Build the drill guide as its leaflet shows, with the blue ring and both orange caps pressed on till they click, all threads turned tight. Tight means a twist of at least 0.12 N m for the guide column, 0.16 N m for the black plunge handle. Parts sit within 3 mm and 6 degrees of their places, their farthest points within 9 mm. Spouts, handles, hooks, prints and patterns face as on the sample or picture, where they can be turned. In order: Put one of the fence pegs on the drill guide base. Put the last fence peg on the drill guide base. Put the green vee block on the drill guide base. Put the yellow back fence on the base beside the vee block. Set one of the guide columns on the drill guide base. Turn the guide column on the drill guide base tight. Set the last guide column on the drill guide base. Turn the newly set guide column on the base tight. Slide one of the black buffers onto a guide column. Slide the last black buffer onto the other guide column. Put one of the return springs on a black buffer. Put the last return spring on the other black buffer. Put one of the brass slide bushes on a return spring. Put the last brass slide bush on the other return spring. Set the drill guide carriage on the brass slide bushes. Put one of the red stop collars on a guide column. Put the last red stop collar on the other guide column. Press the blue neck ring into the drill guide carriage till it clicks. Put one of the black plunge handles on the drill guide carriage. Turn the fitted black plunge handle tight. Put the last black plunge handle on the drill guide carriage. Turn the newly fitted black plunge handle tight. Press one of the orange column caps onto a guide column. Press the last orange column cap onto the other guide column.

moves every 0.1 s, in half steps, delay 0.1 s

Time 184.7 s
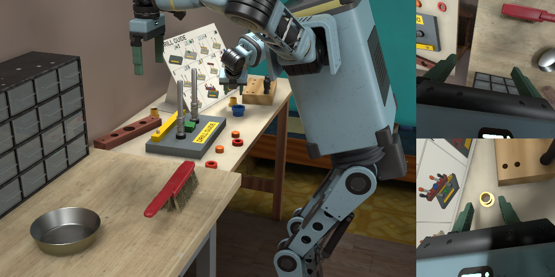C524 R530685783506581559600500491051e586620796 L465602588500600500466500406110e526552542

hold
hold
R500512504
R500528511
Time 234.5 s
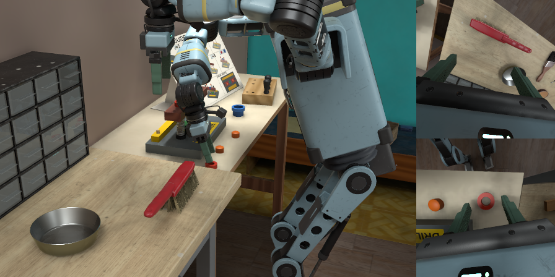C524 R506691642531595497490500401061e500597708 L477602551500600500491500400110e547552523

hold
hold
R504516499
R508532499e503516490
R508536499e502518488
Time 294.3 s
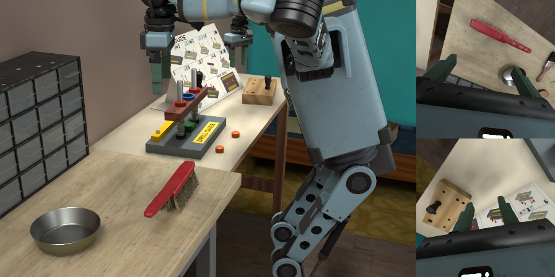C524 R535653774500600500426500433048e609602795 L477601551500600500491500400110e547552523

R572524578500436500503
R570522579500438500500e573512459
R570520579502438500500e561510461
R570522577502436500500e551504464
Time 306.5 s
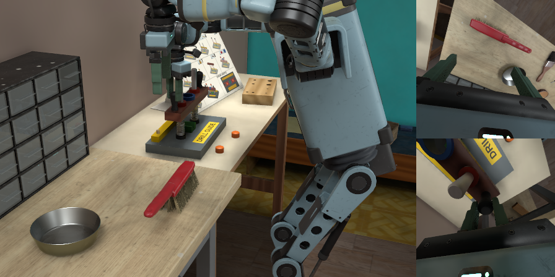C524 R476652669499600501565501424027e503599741 L477601551500600500491500400110e547552523

R500504500500612500500
R500504500500610500500
R500504500500610500500
R500504500500612500500e500502498
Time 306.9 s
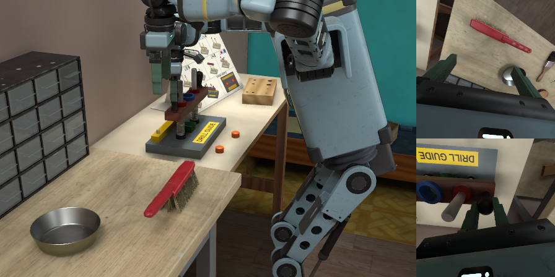C524 R476652669499600502489502401027e503600740 L477602551500600500491500400110e547552523

R500504500500612500500
R500504500500612500500
R500504500500612500500
R500504500500610500500e500504500
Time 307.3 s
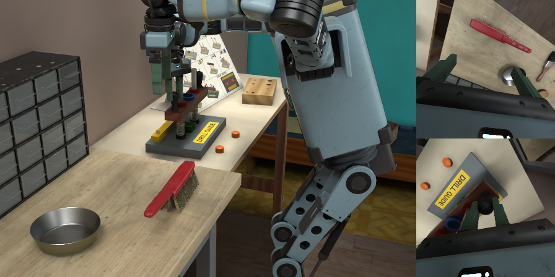C524 R476652669501600502419502441027e503601739 L477602551500600500491500400110e547552523

R500504500500606498500
R500504500500584498500
R500504500500556500500
R502504500500530500500
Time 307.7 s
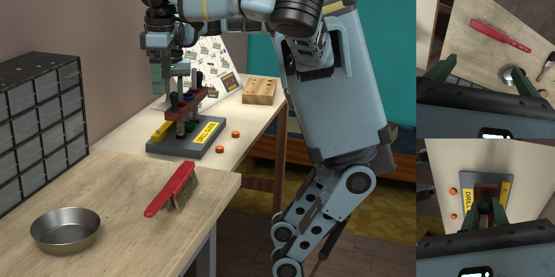C524 R476652669502600501400502505027e503602739 L477601551500600500491500400110e547552523

hold
hold
R500504500500498498510
hold
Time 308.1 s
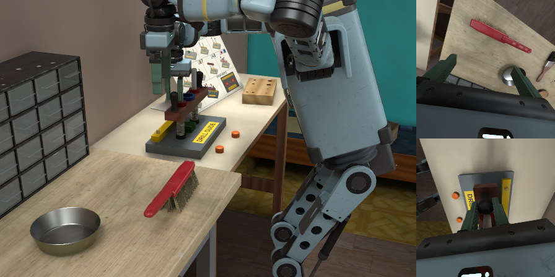C524 R476652669502600501401501513027e503602740 L477601551500600500491500400110e547552523

R500504500500500500500
hold
R500500500500498500500
R500500500500486502500
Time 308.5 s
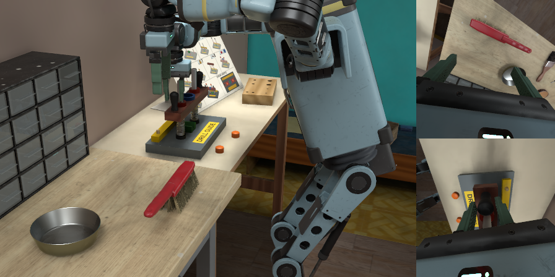C524 R476652669502600501401502513037e503603740 L477601551500600500491500400110e547552523

R500500500498472502500e501492504
R500498500498452502500
R500498500500434500500
R500500500500416500500
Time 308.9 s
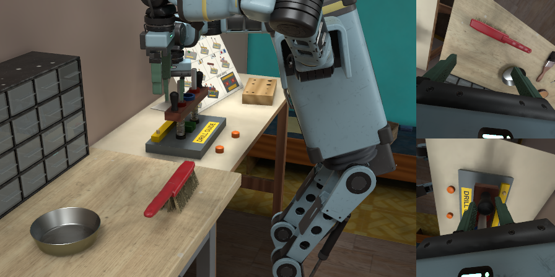C524 R476652669500600500401500486037e504602740 L477601551500600500491500400110e547552523

R500500500500402500500
R500500500500396500500e500492502
R500500500500396500500
R500500500500396500500
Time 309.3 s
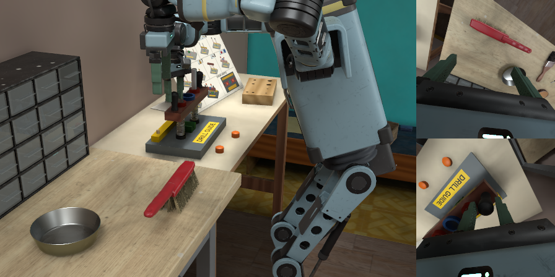C524 R476652669500600501435500424037e503601740 L477601551500600500491500400110e547552523

R500500500500396498500
R500500500500396498500e500494500
R500500500500396500500
R500498500500396500500
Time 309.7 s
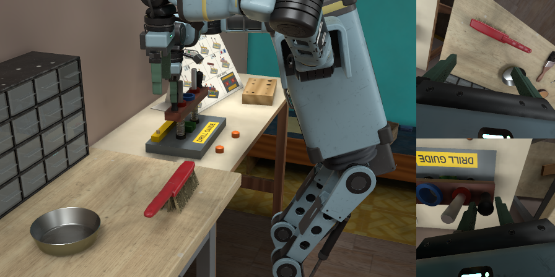C524 R476652669501600500516500401037e504600740 L477601551500600500491500400110e547552523

R500498500500396500500
R500498500500394500500e500494502
R500500500500394500500
R500500500500396500500
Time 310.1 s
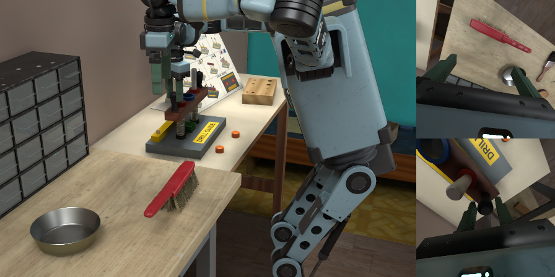C524 R476652669500600500575500434037e503600740 L477602551500600500491500400110e547552523

R500500500500396500500e500496500
R500500500500396500500
R500500500500396500500
R500502500500396498500
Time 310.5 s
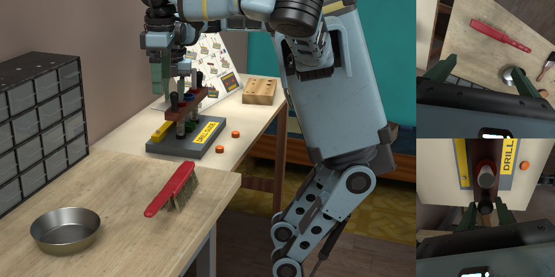C524 R476652669500600500599500515037e504599740 L477601551500600500491500400110e547552523

R500500500500396500500e500494502
R500500500500394500500
R500498502500396500500
R500500500500396500500
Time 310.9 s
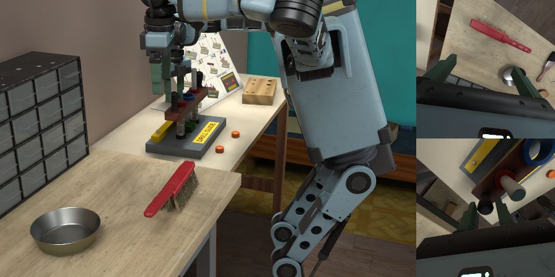C524 R476652669501600500568499574037e503599740 L477602551500600500491500400110e547552523

R500500500500396500500e500494500
R500500500500396500500
R500500500500396500500
R500500500500396500500
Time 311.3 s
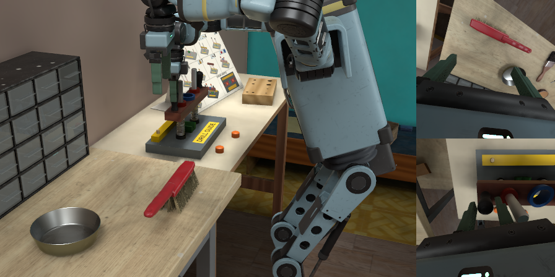C524 R476652669500600501487499599037e503599740 L477601551500600500491500400110e547552523

R500500500500396500500e500496500
R500500500500396500500
R500500500500398498500
R500500500500422498500
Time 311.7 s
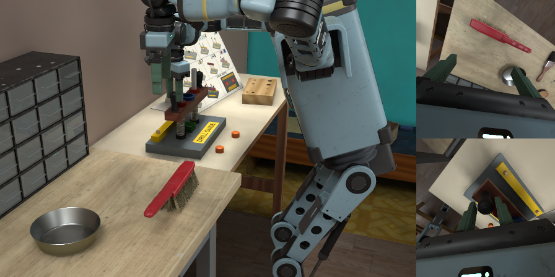C524 R476652669501600501422500563037e503598740 L477601551500600500491500400110e547551523

R500500500500448500500
R500500500500474500500
R500500500500492500500
hold
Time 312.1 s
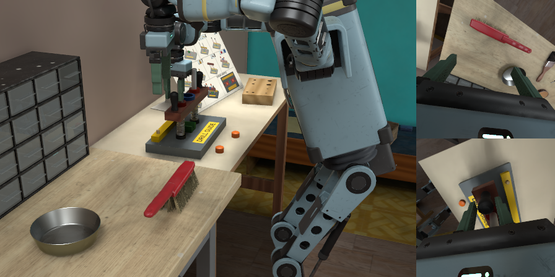C524 R476652669501600501409500542037e503599740 L477601551500600500491500400110e547552523

R500500500500500500463
hold
hold
hold
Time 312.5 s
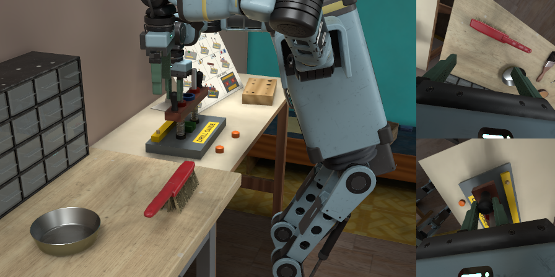C524 R476652669501600501409500542027e503599740 L477601551500600500491500400110e547552523

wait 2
R500500500500530500500e500494502
R500500500500564500500
R500502500500588500500
R500502500500600500500
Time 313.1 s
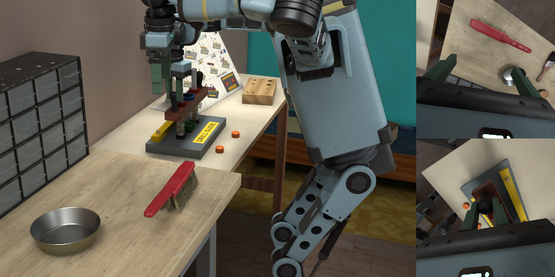C524 R476652669501600501421500561027e503598740 L477602551500600500491500400110e547552523

R500502500500604502500e500498500
R500502500500606502500
R500504500500606500500
R498504500500608500500e500502500
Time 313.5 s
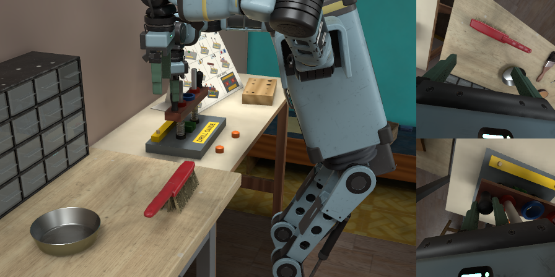C524 R476652669500600500484500599027e504598740 L477601551500600500491500400110e547552523

R500504500502608500500
R500504500502606500500
R500504502502606500500
R500506502502606500500e500500500
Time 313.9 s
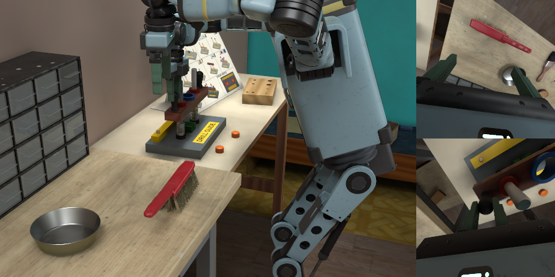C524 R476652669501600500559500580027e504599740 L477602551500600500491500400110e547552523

R500506502502608500500
R500506502502608500500
R500506502502608500500
R500506502502606498500e500502500
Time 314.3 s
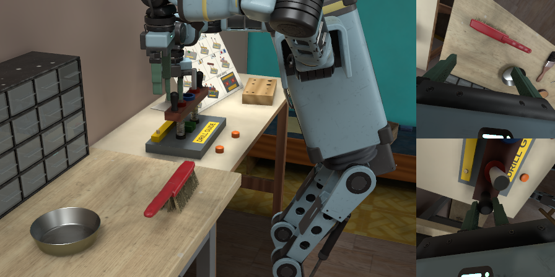C524 R476652669500600500600500504027e504600740 L477602551500600500491500400110e547552523

R502506502502606498500
R502506502502606500500
R502506502502606500500e500504500
R502506502500606498500
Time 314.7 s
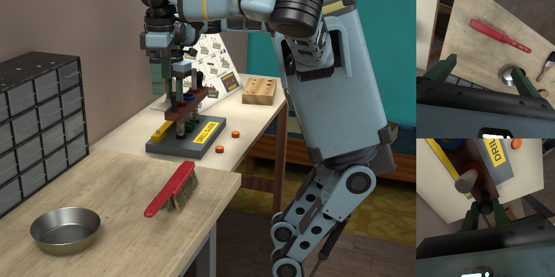C524 R476652669500600500579500439027e504600740 L477602551500600500491500400110e547552523

R500506502500608498500
R502506500500608498500e500504500
R502506500500606498500
R502506500500606498500
